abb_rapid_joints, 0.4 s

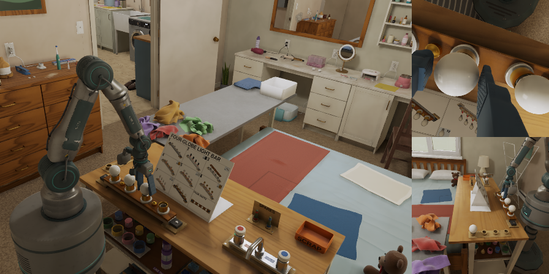R joints 14 19 139 0 21 -15, 371 -83 904, 1 0 -100, -2 100 0, 65. Torso joints 187. Base. Camera -485 -1060 1863, 72 52 -46, 62 -78 7
MoveAbsJ [13.8,19.3,138.9,0.1,21.5,-15.1], vmax, fine, tool0;
g_MoveTo 65.2;
Set_torso [186.5];
Set_base [0.0,0.0,0.0];

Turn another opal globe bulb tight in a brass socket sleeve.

MoveAbsJ [17.5,17.8,141.9,1.1,20.1,-75.6], vmax, fine, tool0;
